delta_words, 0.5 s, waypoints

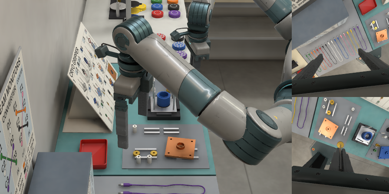R 181 951 1453, 0 100 0, -24 0 97, 8. L -23 767 954, 0 100 0, 34 0 94, 128. Base. Camera 1979, 1 58 82, 100 -1 0

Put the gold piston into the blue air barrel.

R left 93 up 2 away 139 ccw 2 close 8 L away 1 tipaway 0 B500500500
